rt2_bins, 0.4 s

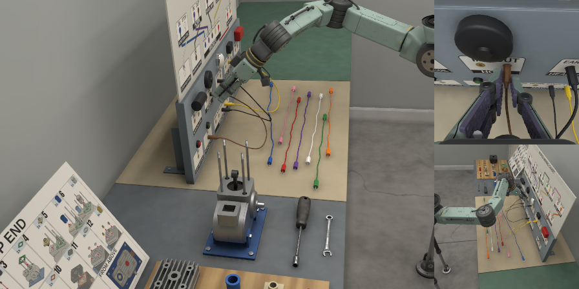R 865 184 174, 69 2 -72, 2 -100 0, 12. Base. Camera 512 1501 812, 24 -82 -52, -97 -23 -8

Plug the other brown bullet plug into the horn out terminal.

0 128 128 128 126 128 127 209 128 128 128
